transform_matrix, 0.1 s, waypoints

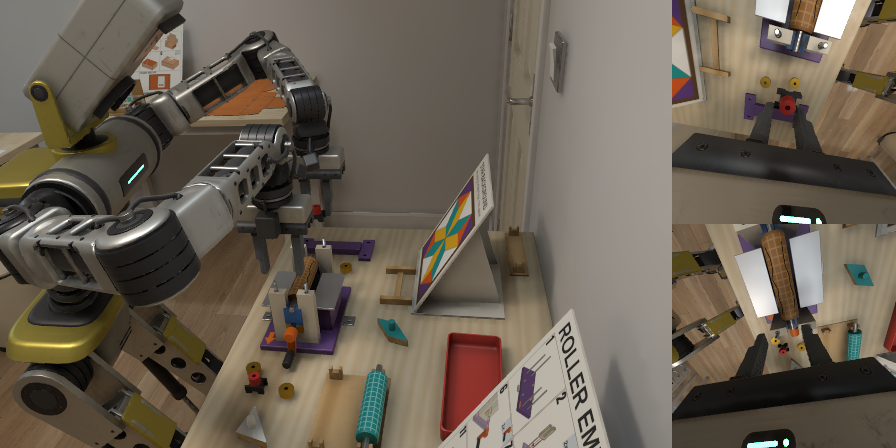R 365 -107 958, 0 -1 -100, 99 -15 0, 48. L 407 104 949, 0 0 -100, -99 14 0, 29. Base. Camera 535 -863 1456, -9 87 -49, 100 5 -8
right matrix: 0.146 0.989 -0.005 0.365 0.989 -0.146 -0.006 -0.107 -0.007 -0.004 -1.000 0.958; gripper: 0.048
left matrix: -0.142 -0.990 0.000 0.407 -0.990 0.142 -0.003 0.104 0.003 0.000 -1.000 0.949; gripper: 0.029
base: 0.000 0.000 0.000

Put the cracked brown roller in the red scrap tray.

right matrix: 0.133 0.991 -0.003 0.381 0.991 -0.133 -0.003 -0.064 -0.003 -0.003 -1.000 0.961
left matrix: -0.129 -0.992 0.001 0.410 -0.992 0.129 -0.002 0.122 0.002 -0.001 -1.000 0.950; gripper: 0.001
base: -0.001 0.000 0.000
